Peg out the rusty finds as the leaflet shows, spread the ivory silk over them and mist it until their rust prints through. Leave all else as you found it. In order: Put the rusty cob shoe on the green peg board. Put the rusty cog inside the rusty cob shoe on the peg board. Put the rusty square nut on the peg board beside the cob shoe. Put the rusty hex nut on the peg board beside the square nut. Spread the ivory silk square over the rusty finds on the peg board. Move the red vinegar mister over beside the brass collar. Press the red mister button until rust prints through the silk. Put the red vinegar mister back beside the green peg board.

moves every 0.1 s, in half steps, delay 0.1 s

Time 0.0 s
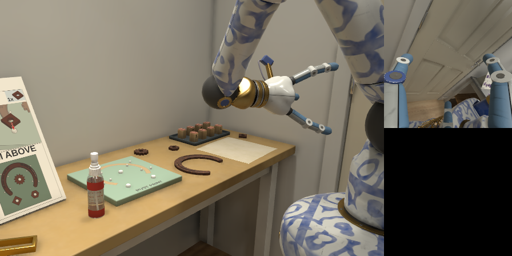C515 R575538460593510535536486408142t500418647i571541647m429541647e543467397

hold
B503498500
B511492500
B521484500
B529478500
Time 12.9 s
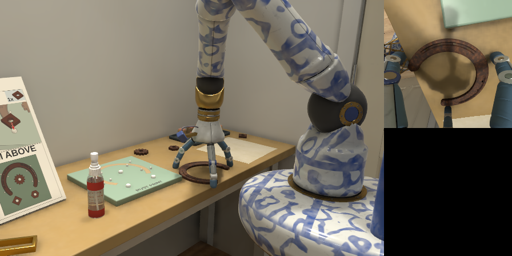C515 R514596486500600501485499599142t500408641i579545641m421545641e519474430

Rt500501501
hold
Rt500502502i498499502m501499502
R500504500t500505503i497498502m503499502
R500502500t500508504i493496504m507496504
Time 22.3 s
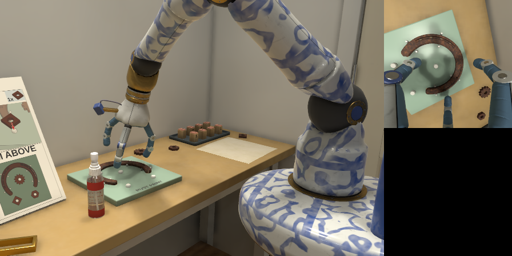C515 R459581482471595513505488599106t500436647i551530647m449529647e516478417

R507498533514486508500t500507500i490494500m511494500
R505498532510486500500t500508500i490494500m511494499
R504500534507486498500t500509500i490494497m510494495
R503500532507486498500t500509500i490494492m510494491
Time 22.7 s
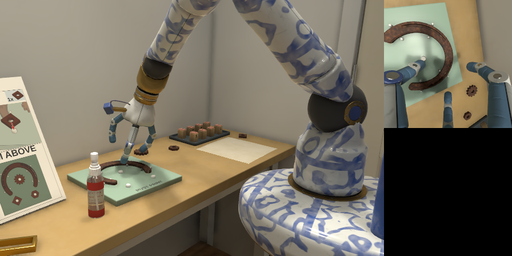C515 R460581489466593517495480598080t500445647i539523646m462522645e517476422

R504498534508486496500t500509500i491494490m505497494
R504500534508486496500t500510498i496497494m504498494
R504502534508486496500t500511493i498499496
R504500534508486496500t500511491i500501500m501500500e492508514
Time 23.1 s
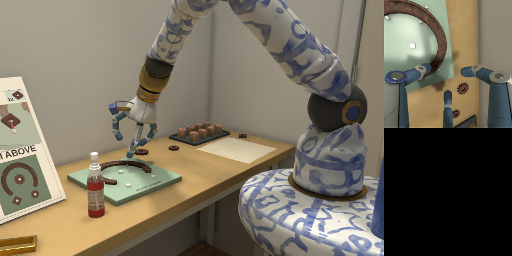C515 R461581497467592519483475595059t500458644i531518637m469518637e516477427

R504500534508486496500t500504500i495497497m504497498
R504502534508486496500t500499501i500500499m500500499
R504502534508486496500t500502496m500500499
R504502534508488496500t500504496i498499499m503499499
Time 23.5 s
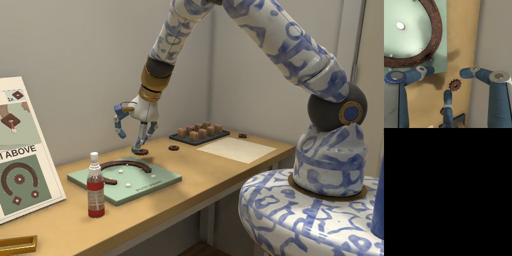C515 R462581504468592521472470591054t500463640i529517636m471517636e514479431

R503504532507488498500t500501497i501500500m499500500
R503506532507486498500t500500499
R505506532508486496500t500500498
R505504532506486492500
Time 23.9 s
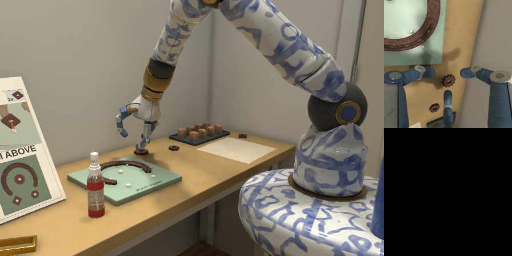C515 R462582512468592523462465586053t500465637i530517635m470517636e513480436

R503506532498486486500
R501508534493486479500
R501510534488486476500
R501510534487486475500
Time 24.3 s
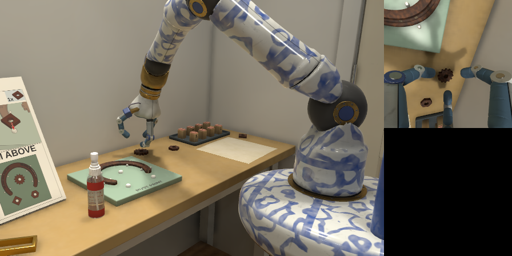C515 R463584519479597516448476582053t500465636i530517635m470517636e507488443

R501512531486486476500
R500512526484486478500
R501510518485486481500
R501508511487490485500
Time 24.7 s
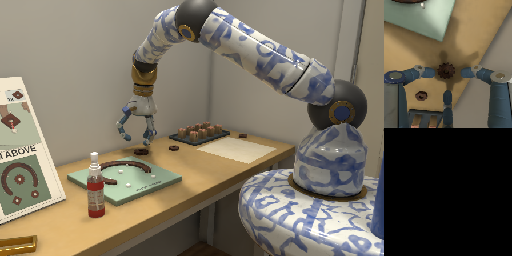C515 R464587524496600503437495577053t500465636i530517635m470517636e503499454

R501504506492494491500
hold
hold
hold
R501512498e495508491
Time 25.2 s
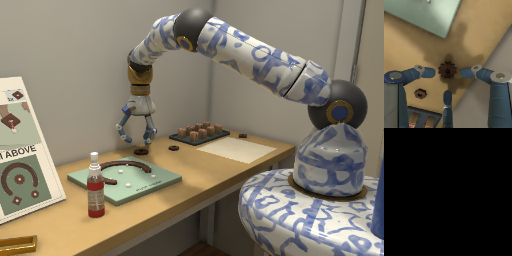C515 R464587525500600500435500576053t500465636i530517635m470517636e503502457

R500526497
R500534497
R501534498500498500500
R501528498
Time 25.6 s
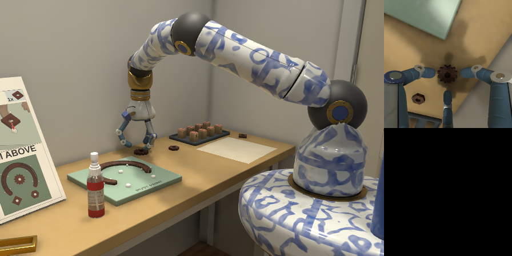C515 R464593524500600500435500576053t500465636i530517635m470517636e501505457

R500524500
R500514500
Rm500501501
hold
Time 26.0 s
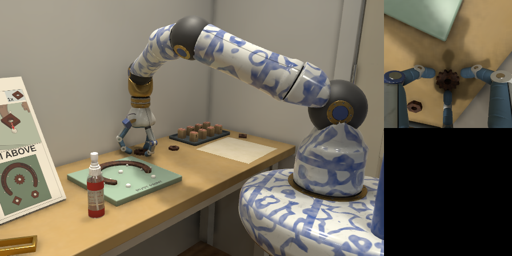C515 R464596524500600500434500575053t500465635i530517635m470517635e501506457

Ri500501501
Rt500502499i497499498m503499498
R500508500i497499499m503499499
Rt500505498i494497498m506497498
R500506500t500507498i491495497m509495497
R500506500t500506498i492495497
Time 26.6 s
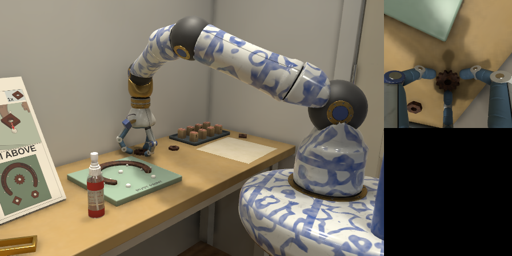C515 R464597524500600500434500575045t500469633i526515633m474515633e501507457

Rt500506497i493496496m507496496
hold
hold
hold
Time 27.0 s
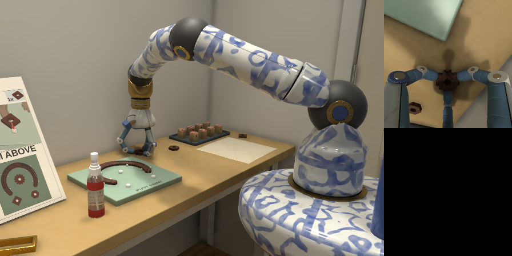C515 R464597524500600500434500575039t500471632i524514632m476514632e501507457

hold
R500498500
R500496500
R500494500
R500490500
R500488500
R500490500
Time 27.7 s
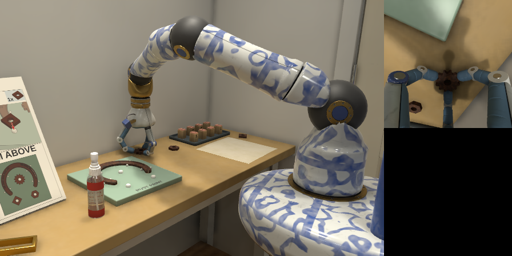C515 R464596524500600500434500575039t500471632i524514632m476514632e501506457

hold
hold
hold
R502488497
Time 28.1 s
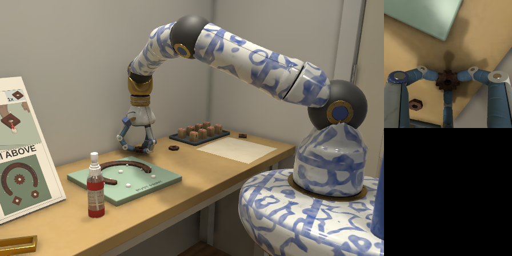C515 R464595524500600500434500575039t500471632i524514632m476514632e501506457

R500476490502500501500
R495464468508496509500
R493460444515490517500
R493464421518486522500e527418410
